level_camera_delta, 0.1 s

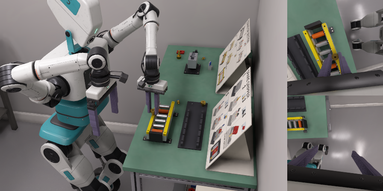R -173 811 1021, 0 100 0, -40 0 -92, 128. L -2 1015 1343, -1 100 0, -91 -1 40, 24. Base. Camera 1956, -3 57 82, 100 5 0

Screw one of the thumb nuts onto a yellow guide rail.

R500500500 L500502500500545500476 B500500500
